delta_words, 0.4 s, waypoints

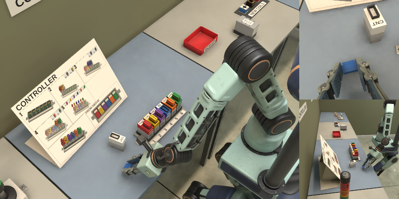R -66 1121 575, -55 80 26, 42 0 91, 30. Base. Camera 1167, 0 79 62, 100 0 0

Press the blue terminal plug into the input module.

R left 25 up 20 near 8 tipnear 14 cw 11 tipright 23 close 30
